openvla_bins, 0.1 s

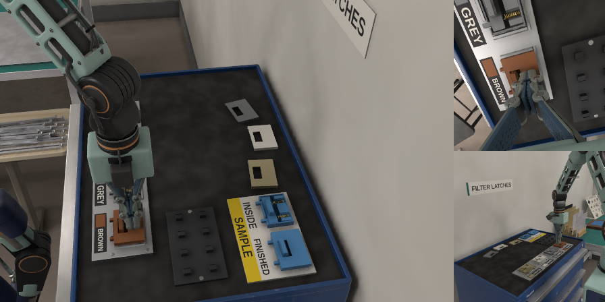R -168 118 874, -2 74 67, 98 -11 14, 0. Camera 716, 2 -74 -67

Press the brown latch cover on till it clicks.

129 129 129 128 128 128 0
